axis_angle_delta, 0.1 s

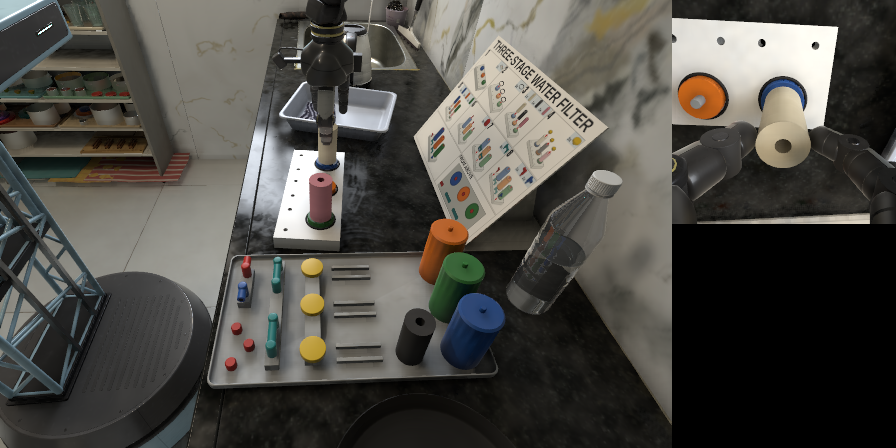R 684 91 127, 2 1 -100, 15 99 2, 40, tips 0 -34 176, 30 99 175, 0 30 178, -30 95 176. Base. Camera 618 -618 516, 9 72 -69, 99 -10 3

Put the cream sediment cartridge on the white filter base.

gripper: 5.0; thumb: 0.0 -0.7 0.0; index: 0.0 0.7 -0.4; middle: 0.0 0.7 0.0; ring: 0.0 0.8 -0.4
base: 0.0 0.0 0.0
